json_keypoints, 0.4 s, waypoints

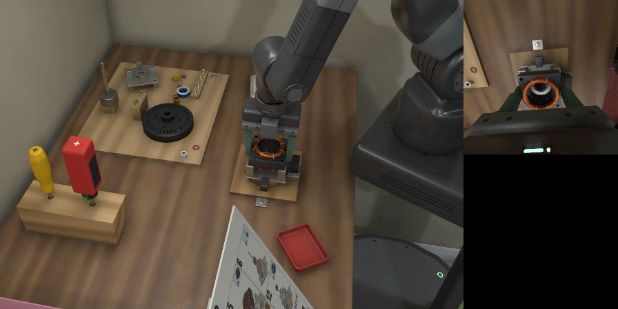R 313 212 867, 0 0 -100, -90 -44 0, 74. Camera -86 896 1633, 42 -58 -70, -81 -59 1
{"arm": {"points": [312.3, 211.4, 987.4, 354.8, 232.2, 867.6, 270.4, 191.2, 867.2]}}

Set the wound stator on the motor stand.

{"arm": {"points": [311.9, 211.3, 986.5, 361.2, 235.3, 866.8, 263.4, 187.8, 866.3]}}
